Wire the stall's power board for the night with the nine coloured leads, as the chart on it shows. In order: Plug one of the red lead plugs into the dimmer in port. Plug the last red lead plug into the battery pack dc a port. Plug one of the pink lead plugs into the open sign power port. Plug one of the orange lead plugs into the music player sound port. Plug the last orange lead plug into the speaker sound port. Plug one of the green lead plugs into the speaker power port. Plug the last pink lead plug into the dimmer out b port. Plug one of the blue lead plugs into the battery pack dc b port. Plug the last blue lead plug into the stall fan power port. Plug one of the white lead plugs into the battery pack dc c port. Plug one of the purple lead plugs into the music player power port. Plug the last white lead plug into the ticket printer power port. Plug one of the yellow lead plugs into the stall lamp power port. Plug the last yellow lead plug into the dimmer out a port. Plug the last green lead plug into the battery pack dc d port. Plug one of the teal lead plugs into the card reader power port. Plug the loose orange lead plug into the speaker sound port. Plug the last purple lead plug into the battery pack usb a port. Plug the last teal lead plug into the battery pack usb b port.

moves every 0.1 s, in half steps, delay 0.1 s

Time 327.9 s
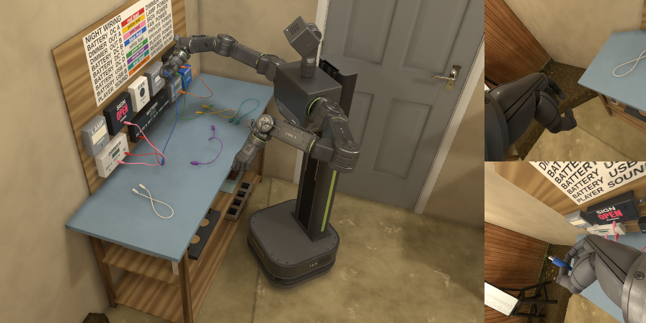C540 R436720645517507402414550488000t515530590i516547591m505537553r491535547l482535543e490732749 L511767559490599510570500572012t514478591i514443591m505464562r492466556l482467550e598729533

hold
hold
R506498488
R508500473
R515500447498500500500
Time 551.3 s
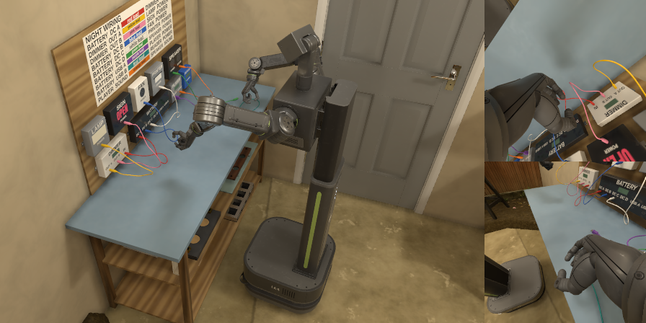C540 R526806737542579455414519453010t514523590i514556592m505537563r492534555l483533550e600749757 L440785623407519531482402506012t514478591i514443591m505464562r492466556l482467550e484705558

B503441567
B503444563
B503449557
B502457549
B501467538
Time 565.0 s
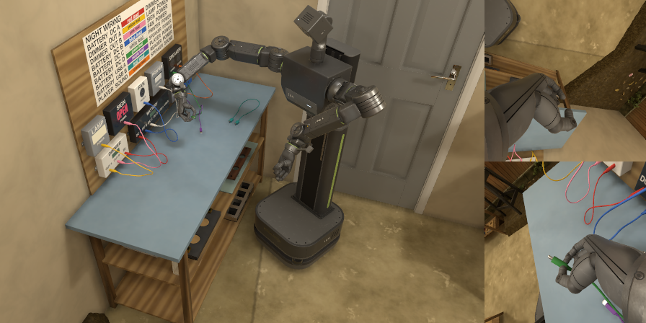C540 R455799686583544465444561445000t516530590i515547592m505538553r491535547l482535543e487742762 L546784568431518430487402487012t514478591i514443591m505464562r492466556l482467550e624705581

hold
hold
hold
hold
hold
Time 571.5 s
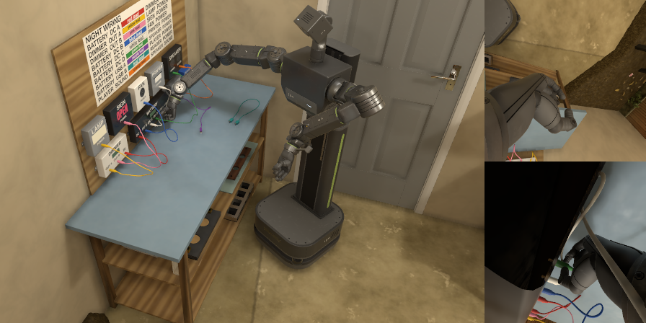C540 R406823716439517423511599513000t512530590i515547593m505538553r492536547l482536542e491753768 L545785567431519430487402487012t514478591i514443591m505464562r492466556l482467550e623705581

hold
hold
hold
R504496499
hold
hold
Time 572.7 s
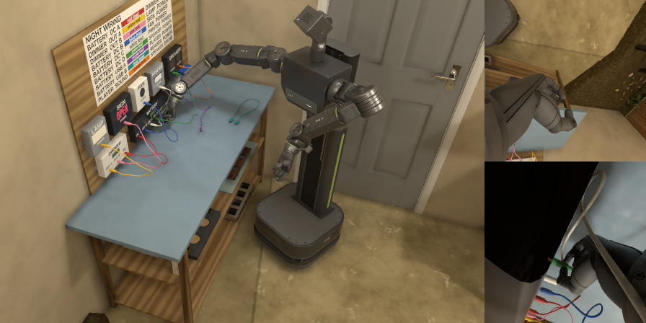C540 R407823716439518423512598514002t514528590i515549590m505537557r492535550l482534545e491752768 L545785567431519430487402487012t514478591i514443591m505464562r492466556l482467550e623705581

Rt500488502i498515501m500500505l500500502
Rt500495500i499509500r500500502l500500501
Rt500499499i499504500
Ri500498500l500500501
Ri500496500l500500501
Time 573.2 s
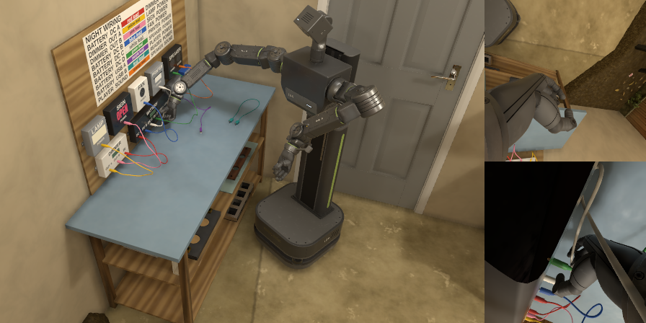C540 R407823716439518423512598514022t514516591i513566591m505537562r492534555l482533549e491752768 L545785567431519430487402487012t514478591i514443591m505464562r492466556l482467550e623705581

R504496501
R510496500i500498500
R516498500
R525498501i500499500
R534498505
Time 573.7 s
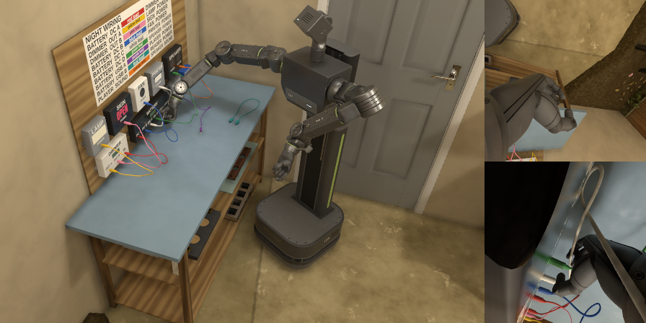C540 R408823716439518423512598514020t514517590i514562591m505537563r492534555l482533550e492752769 L545785567431519430487402487012t514478591i514443591m505464562r492466556l482467550e623705581

R544496513
R554496522500498502500t500501500i500499500
R564492530501496504500t500505499i501495499m500500499r500500499l501500500
R573488531504492509500t500503500i500497500m499500500r500500501
R576482526508484519500t500507499i501494498m500500499r500500499
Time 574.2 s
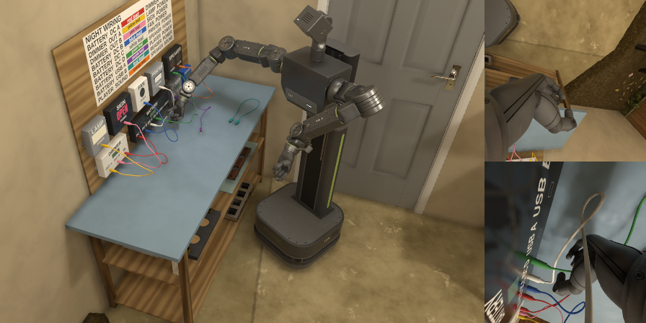C540 R418823720439517422510598514016t514519590i514559591m505537562r492534555l482533550e496748776 L545785567431519430487402487012t514478591i514443591m505464562r492466556l482467550e623705581

R575476516515474531500t500498501i500500501m500500501r500500501
R569474505522464544500t501500500i500498500m501500500r500500499
R563472496527456553500t500498501i499502501r500500501
R557472491528452559500e521472520 Le496500501
R557472487527450564500m499500500
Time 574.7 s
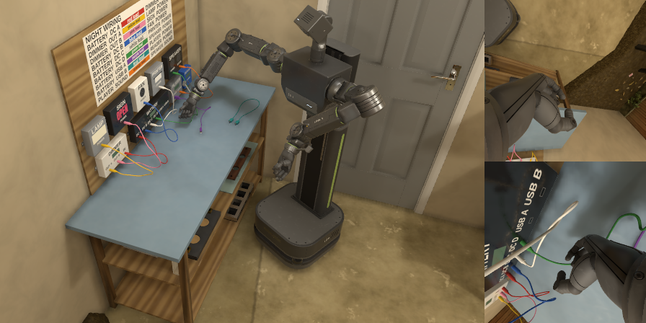C540 R433818722454515413478594527014t514521590i514557591m506537562r492534555l482533550e505742786 L545785567431519430487402487012t514478591i514443591m505464562r492466556l482467550e623705581

R556472485527450564500i500501500
R554472484525450564500
R552472484523450565500
R550474485521450567500
R548476485521450567500
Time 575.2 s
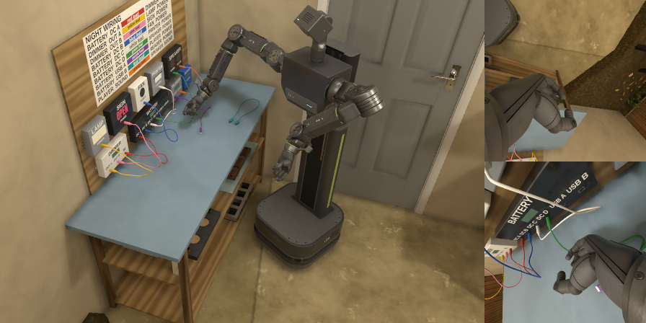C540 R444813719480518404430566527015t514520591i514559591m505537562r492534556l482533550e508737789 L545785567431519430487402487012t514478591i514443591m505464562r492466556l482467550e623705581

R544476486519452567500
R542476486518452568500
R540476485516452568500
R539476483516452568500
R537478483514454569500
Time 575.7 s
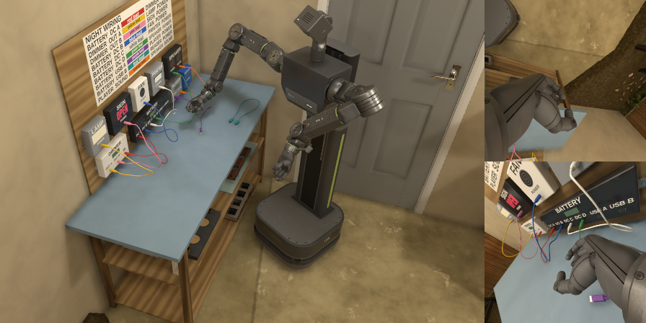C540 R454808716503529404402520503015t514520591i514559591m505537562r492534556l482533550e509736789 L545785567431519430487402487012t514478591i514443591m505464562r492466556l482467550e623705581

R535478484512454569500
R533478484510454572500
R531478485508456572500
R529478485508456572500
R529480483506456572500
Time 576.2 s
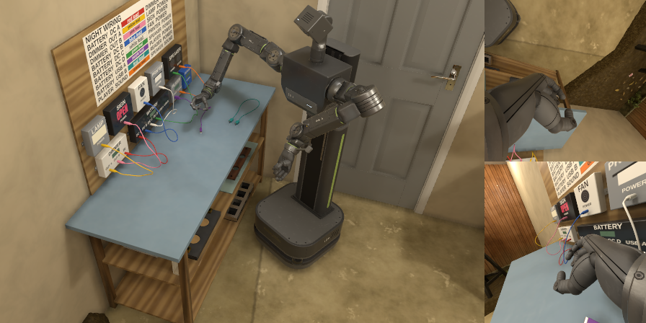C540 R461804712515543411409470470015t514520591i514559591m505537562r492534556l482533550e509737789 L545785567431519430487402487012t514478591i514443591m505464562r492466556l482467550e623705581

R529482483504456573500
R529484483504456573500
R527484486502458573500
R528486487502458573500
R528486487500458572500
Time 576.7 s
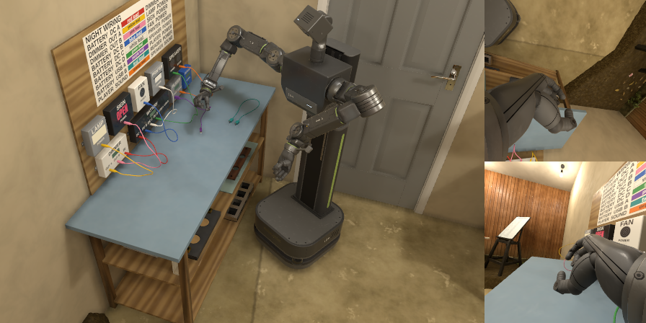C540 R466801709515556419451433445015t514520591i514559591m505537562r492534556l482533550e507738788 L545785567431519430487402487012t514478591i514443591m505464562r492466556l482467550e623705581

R528488487500456572500
R528490487500456572500
R528492489498456574500
R527494492498458572500
R525494494499460568500
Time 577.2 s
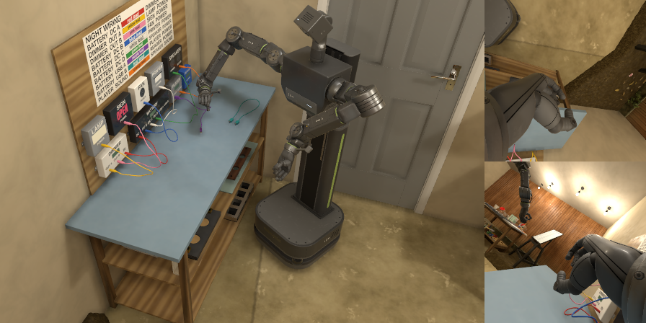C540 R472800707507563423510423438015t514520591i514559591m505537562r492534556l482533550e506740787 L545785567431519430487402487012t514478591i514443591m505464562r492466556l482467550e623705581

R521496495499464560500
R518496496500472545500
R512498497501480531500
hold
R504498499
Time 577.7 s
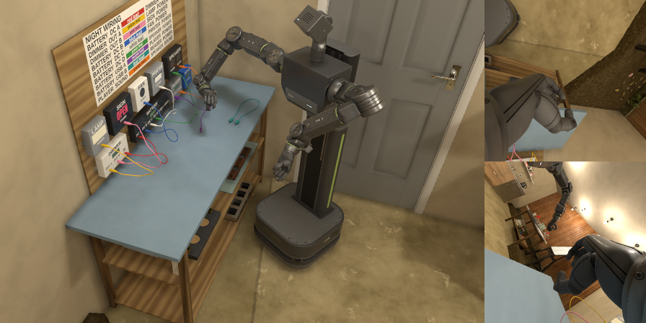C540 R475799706501565424550434444015t514520591i514559591m505537562r492534556l482533550e505739786 L545785567431519430487402487012t514478591i514443591m505464562r492466556l482467550e623705581

hold
hold
B500500498
B502501489
B503503475
B505505460
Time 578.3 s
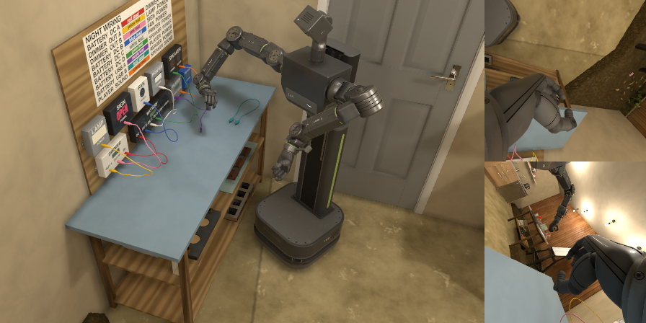C540 R475799707500565424551435444015t514520591i514559591m505537562r492534556l482533550e506739787 L543785568430519431487402487012t514478591i514443591m505464562r492466556l482467550e622705580

B507506448
B508507439
B509507432
B510508428
B509508427
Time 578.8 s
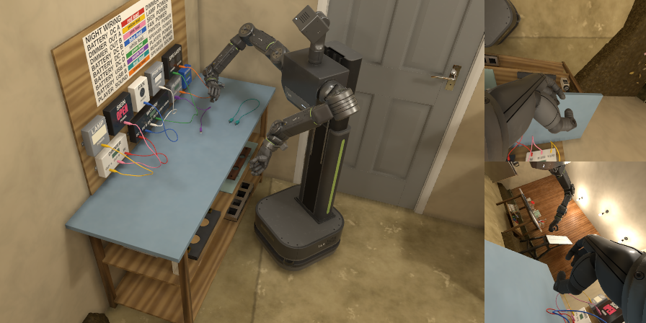C540 R478799728485565426538435435015t514520591i514559591m505537562r492534556l482533550e525739800 L517785578418519446484402490012t514478591i514443591m505464562r492466556l482467550e596705574

B509508430
B508507436
B507506446
B506504458
B504503471
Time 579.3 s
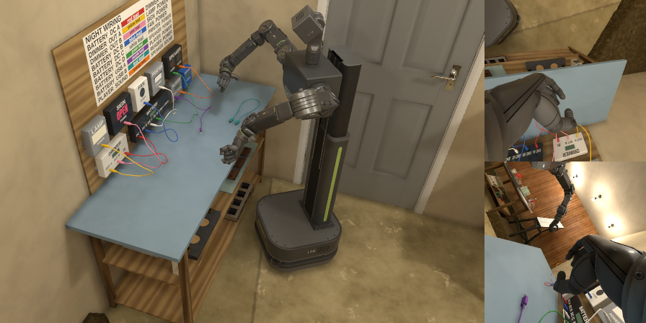C540 R488799752467565432521435427015t514520591i514559591m505537562r492534556l482533550e551739810 L488785597407519468482402494012t514478591i514443591m505464562r492466556l482467550e564705574

B502502485
hold
hold
hold
hold
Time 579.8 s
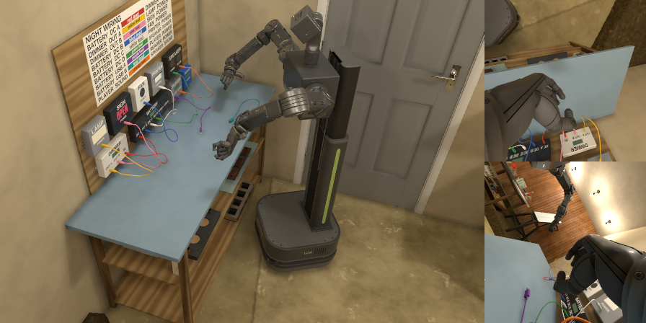C540 R490799757463565434517435426015t514520591i514559591m505537562r492534556l482533550e557739812 L483785602405519473482402495012t514478591i514443591m505464562r492466556l482467550e557705575

R503500497503496505500
R507502496507490513500
R513504493514480526500
R518510490523470536500
R524518486529462547500
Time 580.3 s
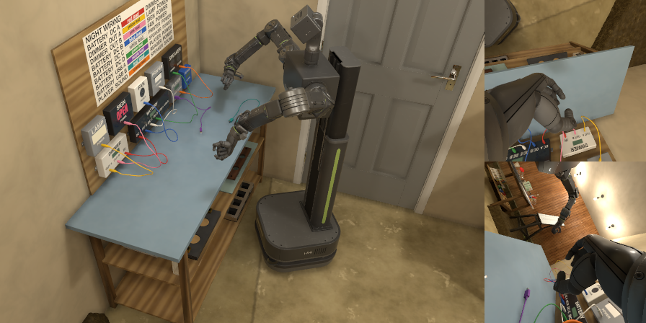C540 R491800757462565434525439425015t514520591i514559591m505537562r492534556l482533550e557739812 L482785602405519473482402495012t514478591i514443591m505464562r492466556l482467550e557705575

R527526484534454552500
R531536483537450553500
R530548481539448553500
R531562483537452547500
R529572483534456539500
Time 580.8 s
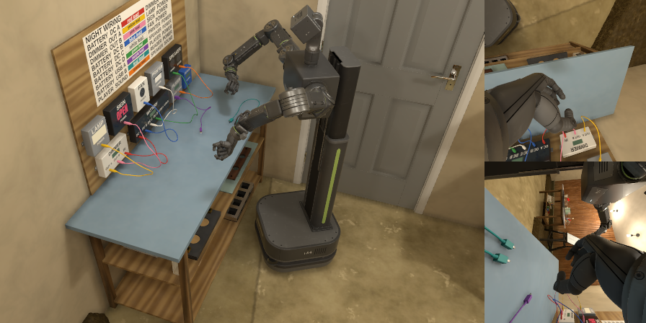C540 R496806753459567438565474429015t514520591i514559591m505537562r492534556l482533550e556740812 L483785602405519473482402495012t514478591i514443591m505464562r492466556l482467550e557705575

R526580488527468529500
R522582489519478518500
R517578494510488510500
R516568496
R512552497
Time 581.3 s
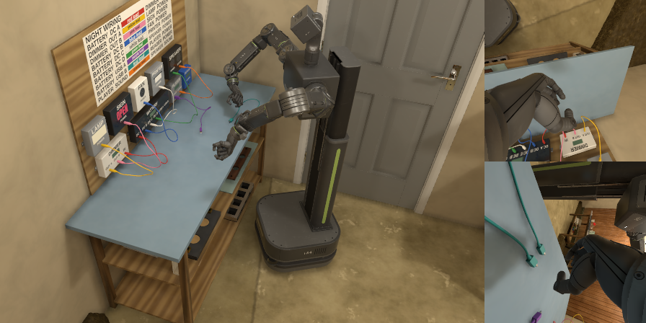C540 R501823751459569440583501444015t514520591i514559591m505537562r492534556l482533550e551745810 L483785602405519473482402495012t514478591i514443591m505464562r492466556l482467550e557705575

R508536498
R505520497
R504508499
hold
hold
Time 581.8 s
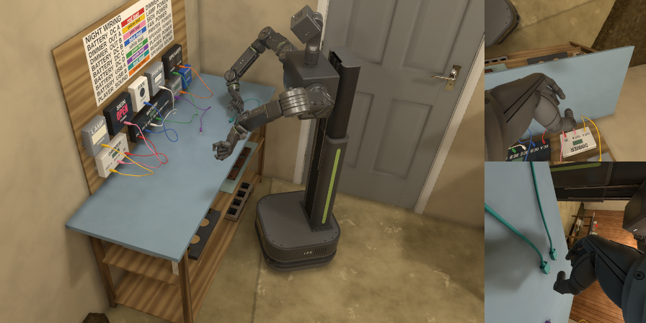C540 R502831750459569441583502445015t514520591i514559591m505537562r492534556l482533550e549748809 L482785602405519473482402495012t514478591i514443591m505464562r492466556l482467550e557705575

hold
R498510500502494500500
R496522499502488500500
R494538499500482500500
R492546500500482500500
R494546499500486500500
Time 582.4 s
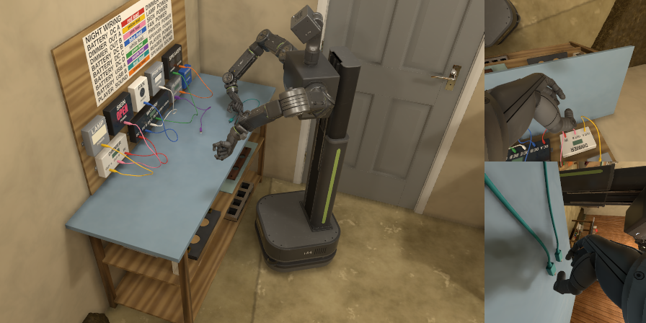C540 R501835750464569438587501450015t514520591i514559591m505537562r492534556l482533550e546752808 L483785602405519473482402495012t514478591i514443591m505464562r492466556l482467550e557705575

R497538495502492502500
R497524488502496502500
R496514482
R496506482
R494502485500500500500
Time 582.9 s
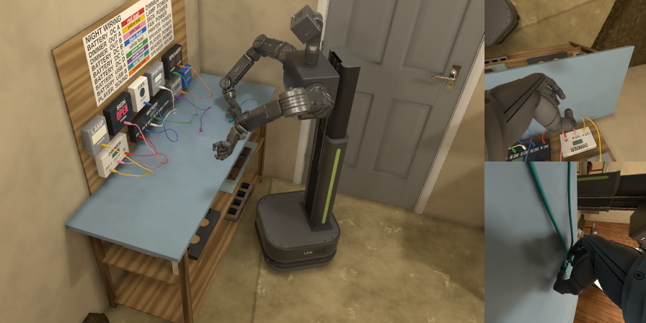C540 R500842749467570437589502455015t514520591i514559591m505537562r492534556l482533550e542758805 L483785602405519473482402495012t514478591i514443591m505464562r492466556l482467550e557705575

R497500488
Rt500503500i500498501
Rt501505500i501495501
R503498497
Ri501495500
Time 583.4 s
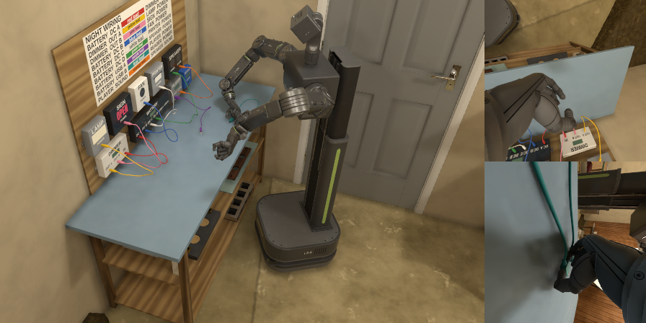C540 R500842747467570436589502455010t514524591i514556592m505537562r492534556l482533550e541759804 L483785602405519473482402495012t514478591i514443591m505464562r492466556l482467550e557705575

Ri500494500
Rt500501500i500494500
Rt500499500i500499500
R502500500t501507496i502491495m500500499r500500498
Rt502517490i504483488m500500497l500500498
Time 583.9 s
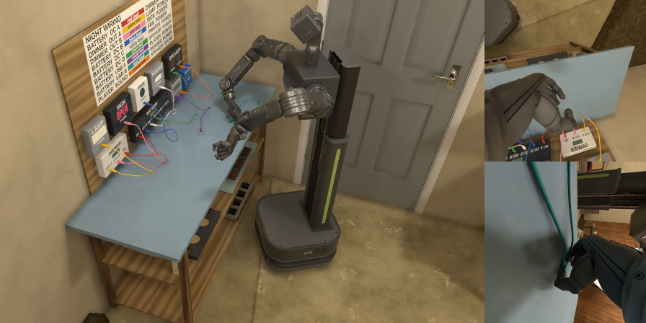C540 R500842747467570437589502455007t515524591i515552593m505536562r492534556l482533550e541759805 L483785602405519473482402495012t514478591i514443591m505464562r492466556l482467550e557705575

Rt502520488i504481486r500500497
Rt501515492i503485491m501500497
Rt500510495i502489494m501500497r500500498l501500498
Ri502490494r500500498
R502494500m500500497r500500498l500500498
R502484500r500500498l500500498
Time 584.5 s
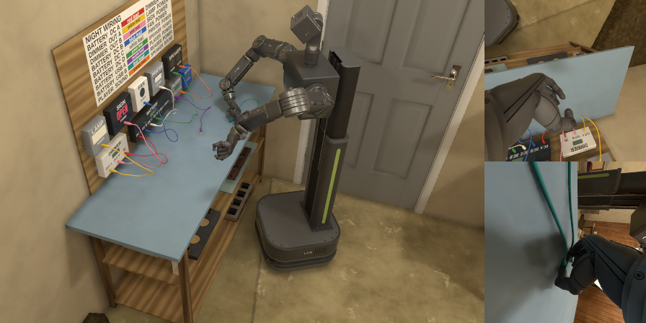C540 R500842747467570437589502455005t515526590i515551592m506537557r492534552l483533547e541759805 L483785602405519473482402495012t514478591i514443591m505464562r492466556l482467550e557705575

R500466498499502506500t501509496m500500497r500500498
R498444498499502513500r500500498l500500498
R495414497498506525500t501511495i501489493m500501498r500500498
R493390497496510538500t501513494i502487492r500501498l500501499
R498376500494514553500t502516492i503485490l500501499
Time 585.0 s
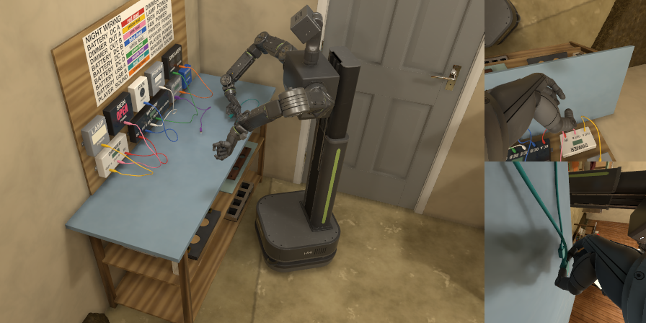C540 R499834747461567437588508454006t515526590i515551591m506537554r492533549l482533544e545753807 L482785602405519473482402495012t514478591i514443591m505464562r492466556l482467550e557705575

R503372505491516561500t502518490i504483488
R515382511490516566500t502520488i504481486r499501499l500501499e601408520
R522398517490516564500t503522486i505479484
R530418522487516560500
R535434529486516556500t503524485i505477483r500501499
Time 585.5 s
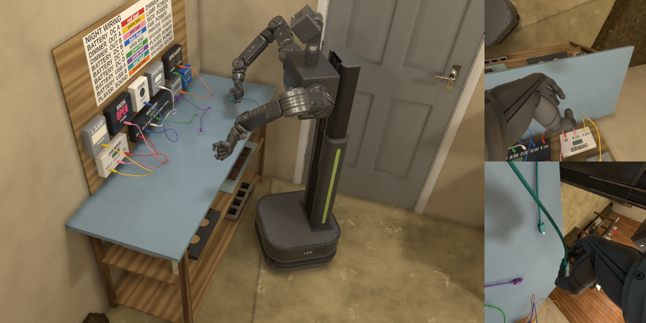C540 R499808748431541441572540444006t515526590i515551591m506538553r491535547l482535543e564733813 L483785602405519473482402495012t514478591i514443591m505464562r492466556l482467550e557705575

R540446540488520554500
R539458555492524553500
R526472570500532547500
R505488585513540538500
R471506591528548522500t501521487i504480486m500501499r500501500
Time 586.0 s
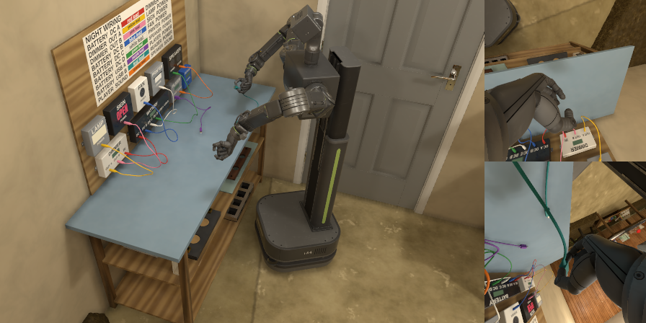C540 R505796758413507452542560432005t516526591i515551592m506538553r491536547l482535542e588729811 L483785602405519473482402495012t514478591i514443591m505464562r492466556l482467550e557705575

R441520591541554509500t500517491i503484490m500501498r500501499
R417530585549556497500t500514492i503486491
R405534577549556491500t501517490i503484489m500499500
R401536568549558489500t502519489i503482488
R399536560547558489500t503521487i505480486m500500501r500500501
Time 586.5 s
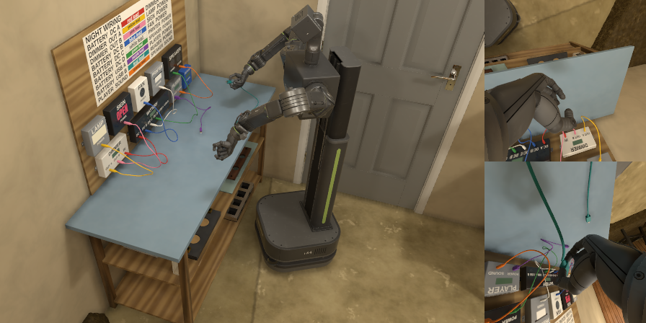C540 R493800778401508488514580442006t515526590i515551592m506538551r492536546l482535542e589731811 L483785602405519473482402495012t514478591i514443591m505464562r492466556l482467550e557705575

R401536551545560490500t503523485i505478483
R404536547545560490500t503524484i505477482
R407538544545562490500
R407540542542566488500
R408542539540568489500
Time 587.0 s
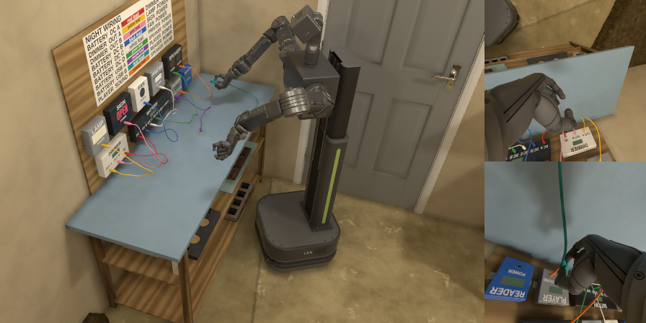C540 R472808792407513533501595469006t516526591i515550592m506538552r492536547l482535542e563736813 L482785602405519473482402495012t514478591i514443591m505464562r492466556l482467550e557705575

R408542535539570489500
R411542531533566490500
R416542527525562494500
R425538523518554498500
R437534521512546499500
